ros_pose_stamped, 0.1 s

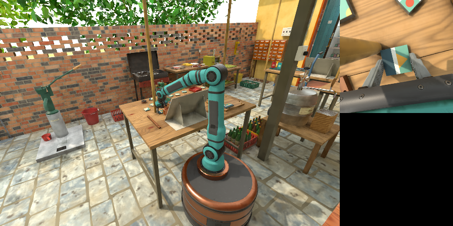R 651 128 18, 30 -3 -95, -12 -99 -1, 57. Base. Camera -573 795 697, 75 -48 -45, -55 -83 -5
pose: {position: {x: 0.6509, y: 0.1277, z: 0.0176}, orientation: {x: 0.986, y: -0.060, z: 0.155, w: 0.006}}
gripper: {position: 0.0571}
base: {forward: 0.0000, left: 0.0000, turn_left: 0.000}

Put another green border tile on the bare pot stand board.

pose: {position: {x: 0.6495, y: 0.1243, z: 0.0384}, orientation: {x: 0.985, y: -0.073, z: 0.154, w: 0.009}}
gripper: {position: 0.0481}
